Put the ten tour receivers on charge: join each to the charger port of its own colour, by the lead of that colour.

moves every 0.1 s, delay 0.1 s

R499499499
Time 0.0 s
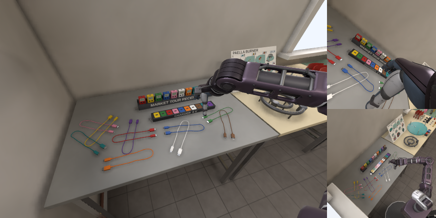C541 R535581349500600500488500599081t513490603i518589604m503590605r489590602l476588586e595537288 E493542

E509498
E532495
E564489
E596484
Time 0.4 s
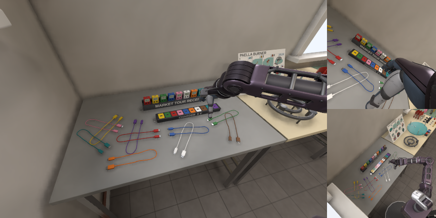C541 R543582346500600500495500600081t513490603i518589604m503590605r489590602l476588586e599537281 E497541

E622479
E636477
E638477
R499500500 E624479
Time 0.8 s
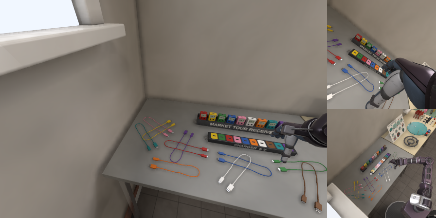C536 R595583307500600500545500589081t513490603i518589604m503590605r489590602l476588586e611539224 E526536

E599483
E564489
hold
hold
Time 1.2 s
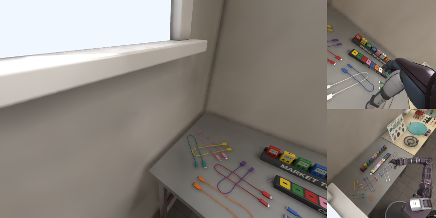C532 R619585261500600500577500564081t513490603i518589604m503590605r489590602l476588586e599541178 E550532

hold
hold
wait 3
R499497500
R499490500e500491499
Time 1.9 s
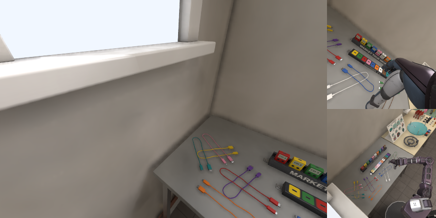C531 R620585258500600500579500562081t513490603i518589604m503590605r489590602l476588586e598541176 E552532

R499481501e500481499
R498474501e500475500
R498470501e499474499
R499472500e499477499
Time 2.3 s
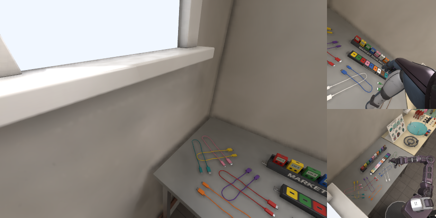C531 R620585258500600500579500562081t513490603i518589604m503590605r489590602l476588586e598541176 E552532

R499477500e500480499
R499479500e500479499
R498478501e500478499
R498481501e500479500
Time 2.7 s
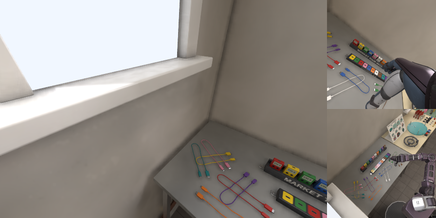C531 R620583258500600500579500562081t513490603i518589604m503590605r489590602l476588586e598540176 E552532

R499487501e500484499
hold
R499499500
hold
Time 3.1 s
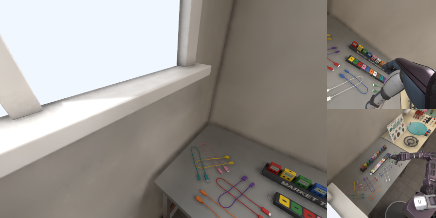C531 R620585258500600500579500562081t513490603i518589604m503590605r489590602l476588586e598540176 E552531

hold
hold
E493505
E470518
E438538
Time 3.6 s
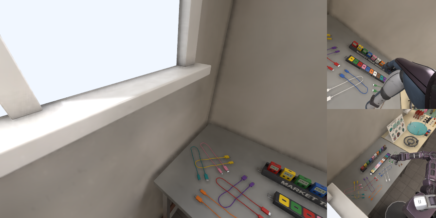C532 R619584259500600500578500562081t513490603i518589604m503590605r489590602l476588586e598540176 E551532

E404558
E380573
E369580
E373578
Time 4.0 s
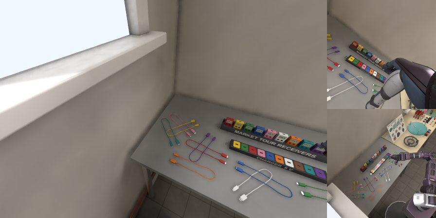C544 R602580300500600500553500585081t513490603i518589604m503590605r489590602l476588586e610536215 E531544

E393566
E426545
hold
hold
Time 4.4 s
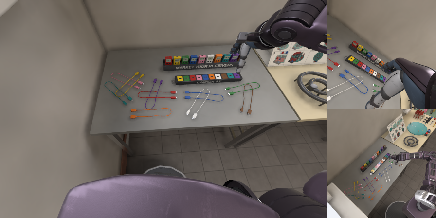C562 R554575347500600500504500600081t513490603i518589604m503590605r489590602l476588586e603530277 E502562

hold
hold
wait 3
Rm500499500
Ri498500500m500487500r500493501l500499501
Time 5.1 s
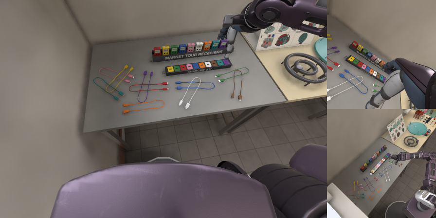C563 R550574349500600500500500600081t513490603i518589604m503590605r489590602l476588586e601530281 E500563

Ri497500500m500460488r500468497l501483506
Ri496500500m501454471r501447475l505456499
Ri497500500m502464460r502455458l506447476
Rm502485469r501477462l504465460
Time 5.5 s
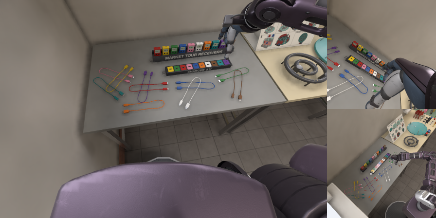C563 R550574349500600500500500600065t513490603i514589604m504545586r491545589l480556590e601530281 E500563

Ri499500500r501495479l502487468
Rr500499494l500500485
Rr500500498l501500497
Rr500500498l500500498 B503500501
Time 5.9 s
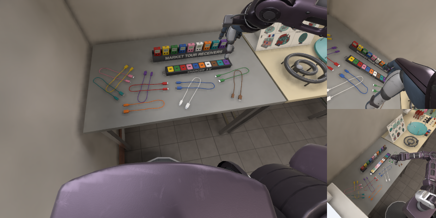C563 R550574349500600500500500600061t513489603i513589604m505537563r491533559l482532552e601530281 E500563

B512502506
Rr500500498 B525504512
Rl500501499 B537506517
Rr500500499 B547507522
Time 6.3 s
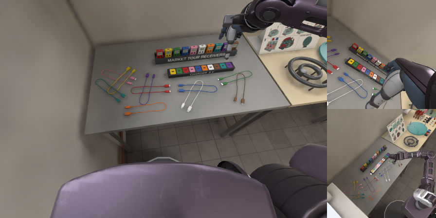C563 R550574350500600501500499600061t513489603i513589604m505537563r491533557l482532551e602530280 E500563

Rr500500499 B554508525
B558509527
Rr500501499 B557509527
B553509525
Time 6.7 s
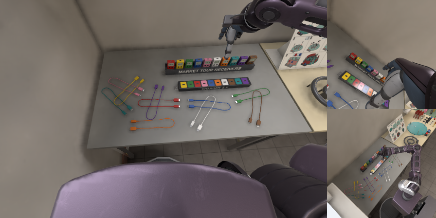C563 R550574349500600500500500600061t513489603i513589604m505537563r491533556l482533550e602530277 E500563

B547508522
B539506518
B527504513
B515502507
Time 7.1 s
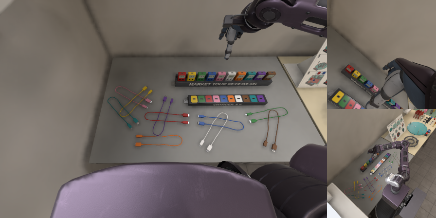C563 R550574349500600499500501600061t513489603i513589604m505537563r491534556l482533550e602530277 E500563

hold
hold
hold
hold
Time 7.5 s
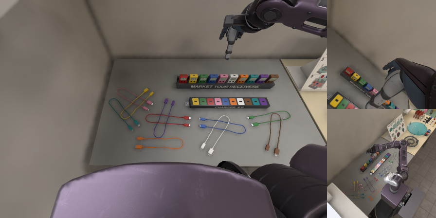C563 R550574349500600500500500600061t513489603i513589604m505537563r491534556l482533550e601530281 E500563

hold
hold
hold
hold
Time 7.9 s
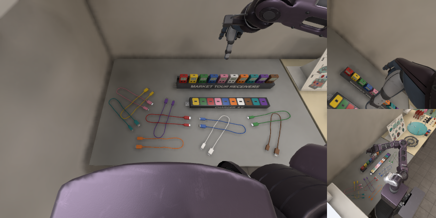C563 R550574349500600500500500600061t513489603i513589604m505537563r491534556l482533550e601530281 E500563

R485512502500498500500t500505501i500495501
R470525505500495500500t500510499i500489497
R457537508500490500500t500511495i500488494
R451542509501486500500t500513489i500487487
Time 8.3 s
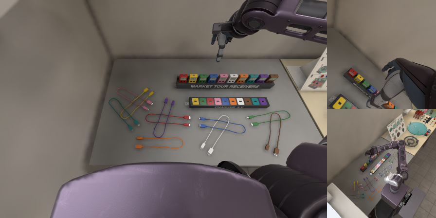C563 R543580351500600500496500600049t513497604i513579604m505537563r491534556l482533550e599531285 E500563

R449545510501483500500t500511488i500489490e474516532
R448545509501481500500t500512491i500490493e470517532
R448545509501480500500t501511496i501490498
R448545509501479501500t500506499i500499499
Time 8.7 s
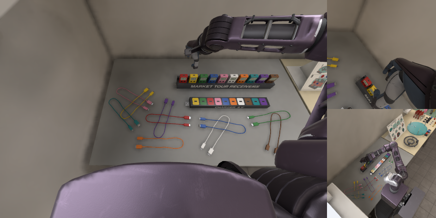C563 R523598355500600500473500596027t513512591i513565592m505537563r491534556l482533550e588537298 E500563

R448545510502479501500t500502499i501495499m500500499r500500499l500500499
R448545510502479501500t500501500i500497500r501500500
R448545509501479501500r501500500e456527522
R448544509501480501500t501503500r500500501l501500500e452525519
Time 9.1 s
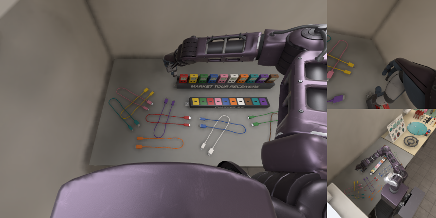C563 R503616359499600501447499585019t513516591i514560591m505537562r492534555l482533550e574547308 E500563

R448545510501482501500t500500499i500498500r499500500e447526516
R449545510502484500500t500503499i500496499m500500499r499500499l500500499
R455544508502489500500t500501500i500499500m500500501r500500499l500500501
R463541507501494501500i500502500l500500501
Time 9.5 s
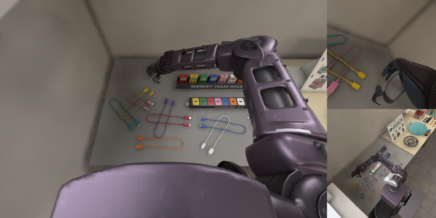C563 R483635363499600501428498569016t514519590i514557591m505537561r491534555l482533549e554558315 E500563

R478533504501497501500
R490524503
R497512501501500500500
hold
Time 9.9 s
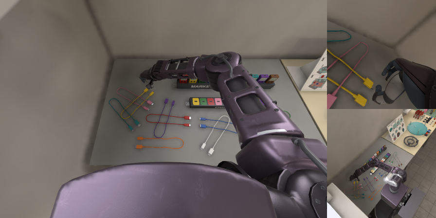C563 R475647364498600502425497566016t514519591i514559591m505537563r492534555l482533550e540569314 E500563

hold
R500500500
hold
hold
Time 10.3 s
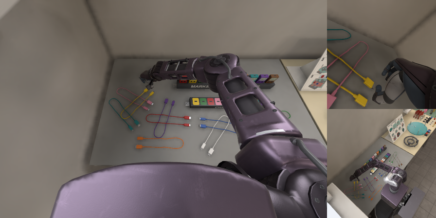C563 R475647364498600502426497567017t514519591i514560591m505537563r492534555l482533550e540570314 E500563

R496507493
R494515488500499500500e499514495
R494518489
R498515495
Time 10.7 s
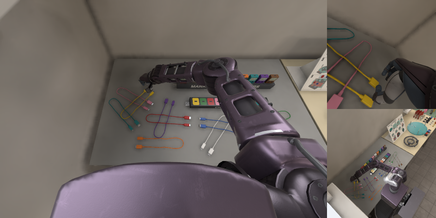C563 R474651362498600502425497566017t514519591i514560591m505537563r492534555l482533550e539572313 E500563

R499511498
R500509499
R499506500
R500504500
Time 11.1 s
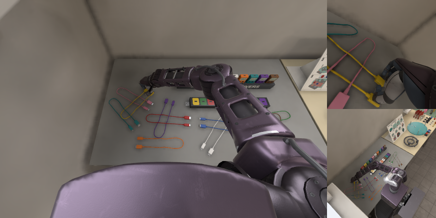C563 R474656361498600502425497566017t514519591i514560591m505537563r492534555l482533550e537576312 E500563

R499502499
hold
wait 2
R500503499t501500500
R500504499
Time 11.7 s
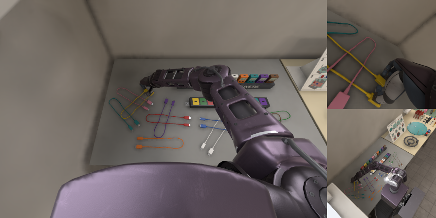C563 R474656361498600502425497566016t513519590i514560591m505537563r492534555l482533550e537577312 E500563

hold
Rt501500501
hold
hold
R499503499
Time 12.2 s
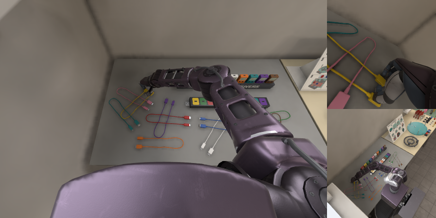C563 R474657362498600501425498566016t514520590i514560591m505537563r492534555l482533550e536577312 E500563

R499501499
hold
R500501500
hold
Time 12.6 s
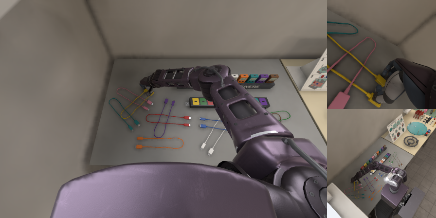C563 R474656361498600501425498566016t514520590i514560591m505537563r492534555l482533550e537577312 E500563

hold
Rt501505500i500495500
hold
Rt500504500i500495500
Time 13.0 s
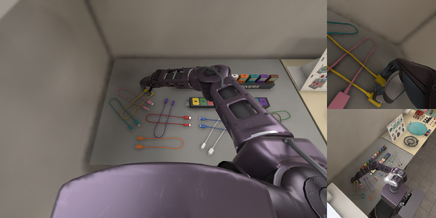C563 R474656361498600502425497566013t514521591i514557591m505537563r492534555l482533550e537577312 E500563

Ri501495500
Rt500502500i501495500
Rt500502500i501495500
Rt500503500i500497500
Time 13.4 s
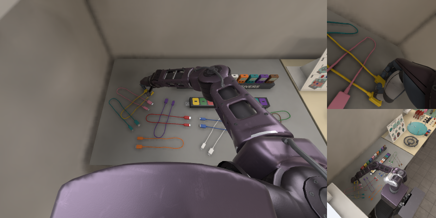C563 R474657361498600502425497566008t514524591i515552592m505537563r492534555l482533550e537577312 E500563

Rt500501499i500499499m500500499l500500499
Rt500503498i500496498m500500498r500500499l500500498
Rt501506497i501494497m500500497r500500497l501500498
Rl501500498
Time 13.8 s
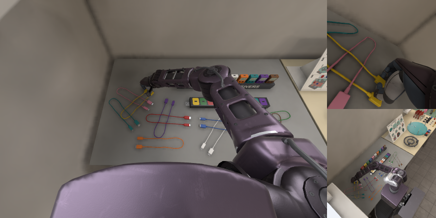C563 R474657361498600502425497566006t514525590i515551591m506537561r492534554l482533549e537577312 E500563

R499496499t501507498i501493497m500500497l501500498
R499491499r500500498
R499485499m500500497r500500498l500500498
R500480499r500500498
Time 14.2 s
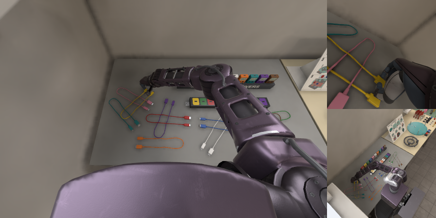C563 R474654361498600502425497566006t515525591i515550592m506537558r492534551l483533547e538575312 E500563

R500474499
R499472499t500507497m500500498r500500498l500501498
R499480499
hold
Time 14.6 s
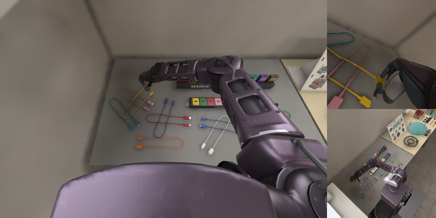C563 R474645361498600502425497566006t515525591i515550592m506537556r492534549l482533545e542571314 E500563

Rm500500498r500501499l500501499
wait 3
Rm500501499r499501499l500501499
R499500498
hold
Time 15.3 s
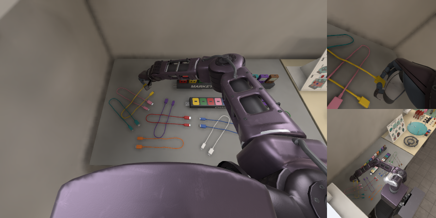C563 R474644361498600502425497566006t514525591i515550592m506538553r492535548l482535543e542569314 E500563

hold
R499499499
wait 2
R511490496501497499500t501510495i502491495r500501500
R524481494502494499500i502490495e528479503
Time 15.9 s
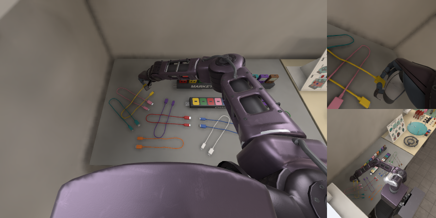C563 R474644361498600502425497566007t514525591i515550592m506538553r491535547l482536543e542570314 E500563

R538474492503490498500t501511495i502489495
R545473490504487497500i502489494
R550475488505483497500
R551480488506481497500
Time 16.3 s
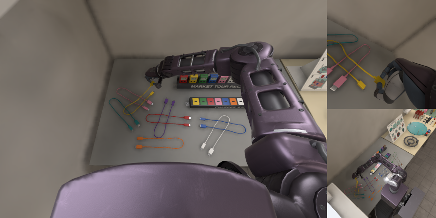C563 R487636359500600506417497556006t514525591i515550592m506538553r491536547l482536543e556560314 E500563

R553489488507480497500e548485482
R554496487507479498500e550502476
R554505487507479498500
R553511488507480499500
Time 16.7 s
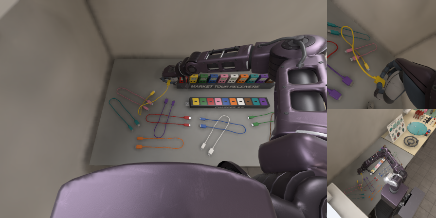C563 R508630354501599515406496532006t514525591i516550592m506538553r491536547l482536543e575554308 E500563

R553516488507481499500
R552518489506483499500
R547521490505487499500
R540523491503491500500e513516480
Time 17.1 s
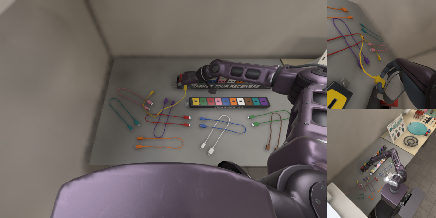C563 R528635350497597523400495507006t514525591i516550592m506538553r491536547l482536543e590564295 E500563

R525522494502495500500e505513488
R511518497
R502511499
R499504500500500499500
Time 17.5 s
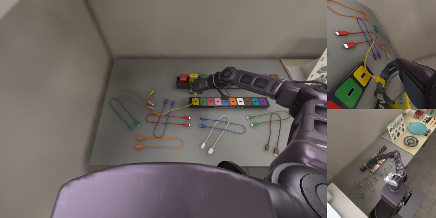C563 R540645348494596526400494499006t514525591i516550592m506538553r491536547l482536543e593571289 E500563

hold
hold
hold
hold
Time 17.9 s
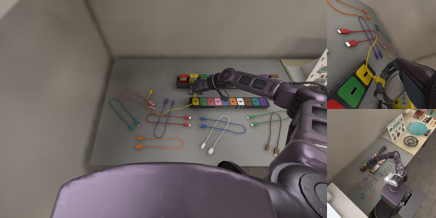C563 R540646348495596526400495499006t514525591i516550592m506538553r491536547l482536543e593572289 E500563

hold
hold
hold
R500503499t502509496i501491495
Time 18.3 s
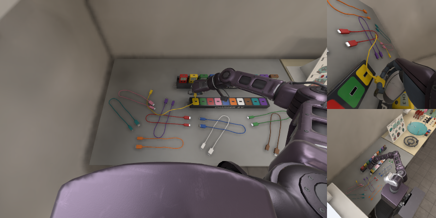C563 R540646348495596526400495499006t514525591i516550592m506538553r491536547l482536543e593572289 E500563

R501508499t502507497i501492496
R501509499i500493496
R500506500t500506498i500494497
R499505500t500505498
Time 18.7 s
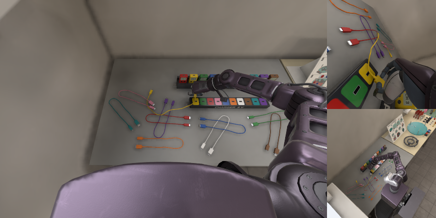C563 R540648348495596526400495499006t516525591i516550592m506538553r491536547l482536543e592573289 E500563

R499506501i501495497l500499500
R500507501m500499501l500499501
R500508500t500504499r500500501
R500507498m500499502l501500501
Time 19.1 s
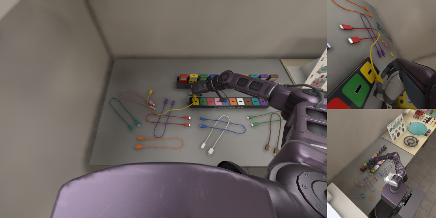C563 R540650349495596526400495499006t515525590i515550592m506538553r491536547l481535543e591575290 E500563

R499505497i501495498r500499501
hold
R499501497
R499501497
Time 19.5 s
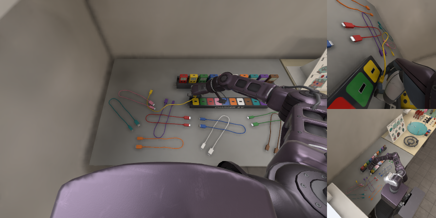C563 R540652348495596526400495499006t514525591i515550592m506537555r491535549l482535544e590576289 E500563

R499501497l500499501
hold
hold
R499489499499500500500t502507498i501493497m500500501
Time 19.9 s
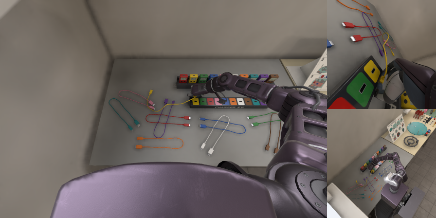C563 R540652348495596526400495499006t514525591i515550592m506537555r491535549l482534544e591576289 E500563

R499478499497500500500t502509496i502491495m500501500l500501499
R499473492489500500500t502510496m500501499r500501499
R499477482480500500500i502491495m500501498e501481508
R500486472473500500500r500501499l500500499
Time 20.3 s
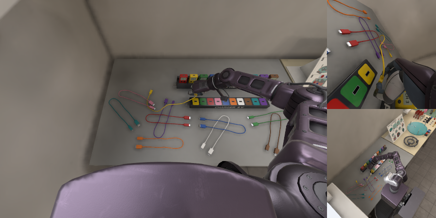C563 R540646347495598520400495499006t515525591i516550592m506538555r491535548l481535544e592572290 E500563

R500494466470500500500
R499501463471500500500
R499505465476500500500
R499512475485500500500
